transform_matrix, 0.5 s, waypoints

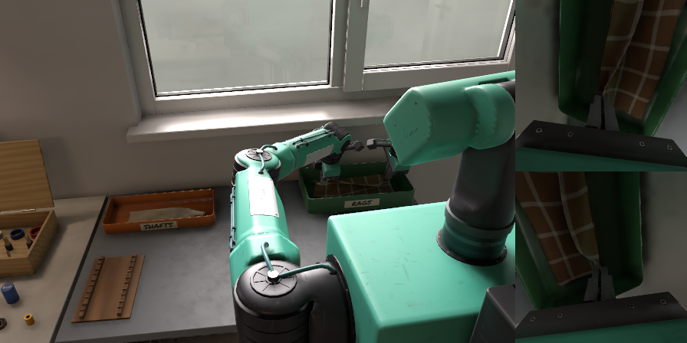R 811 -254 64, 38 1 -92, 92 -5 38, 2. L 813 -35 71, 39 1 -92, -92 5 -39, 3. Base. Camera -316 307 829, 85 -10 -52, -14 -99 -4
right matrix: 0.036 0.922 0.385 0.811 0.999 -0.045 0.014 -0.254 0.030 0.384 -0.923 0.064; gripper: 0.002
left matrix: -0.039 -0.920 0.391 0.813 -0.999 0.047 0.010 -0.035 -0.027 -0.390 -0.921 0.071; gripper: 0.003
base: 0.000 0.000 0.000

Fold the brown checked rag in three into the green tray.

right matrix: 0.035 0.914 0.404 0.825 0.999 -0.045 0.016 -0.254 0.033 0.403 -0.915 0.053; gripper: 0.000
left matrix: -0.038 -0.914 0.405 0.825 -0.999 0.045 0.008 -0.035 -0.026 -0.404 -0.914 0.061; gripper: 0.005
